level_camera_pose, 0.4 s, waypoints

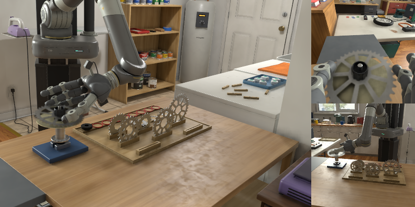R -271 385 1009, -75 40 -53, -58 -1 81, 123, tips 0 -72 181, 30 97 176, 0 75 182, -30 97 176. Base. Camera 529, 2 32 95, 100 -7 0
R432596502425540447442499581123t500500500i500500500m500500500r500500500 B500500500

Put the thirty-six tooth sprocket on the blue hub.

R432596502425539447442499581103t500502499m500483502
